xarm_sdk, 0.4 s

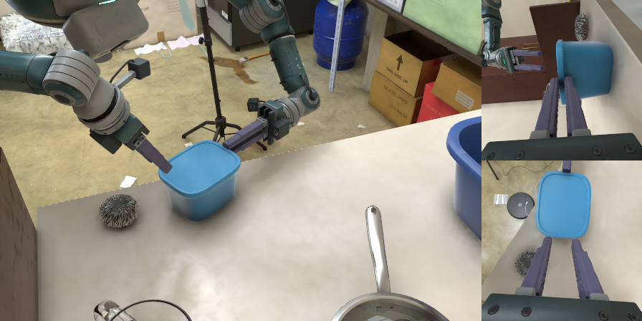R 386 20 152, -16 44 -88, 94 35 0, 30. L 327 178 83, 34 -94 0, 0 0 -100, 9. Camera 1012 -114 667, -70 32 -64, 43 90 -1
right.set_servo_cartesian([385.5, 19.6, 151.7, -179.9, -27.9, 110.2])
right.set_gripper_position(323)
left.set_servo_cartesian([326.7, 177.9, 82.7, -89.8, -0.3, -159.9])
left.set_gripper_position(92)

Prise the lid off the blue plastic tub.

right.set_servo_cartesian([385.4, 19.7, 151.8, -179.9, -27.9, 110.2])
left.set_servo_cartesian([328.2, 178.5, 81.0, -90.0, -0.3, -159.8])
left.set_gripper_position(0)
